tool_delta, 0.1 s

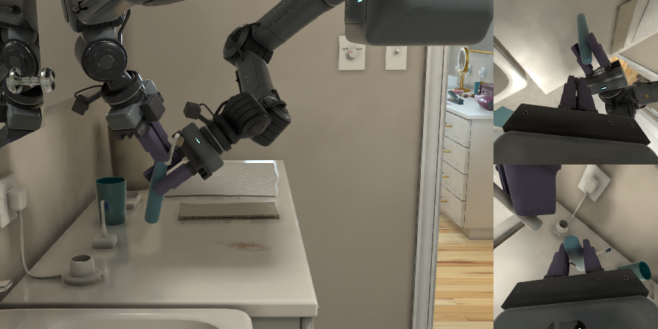R -171 280 1153, -81 57 -17, -52 -53 67, 28. L -149 210 1086, 37 82 43, 32 -55 77, 8. Base. Camera 446, 0 21 98, 100 1 0

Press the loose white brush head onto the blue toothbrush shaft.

R500497497498499497472 L506513493499493485492 B500500500
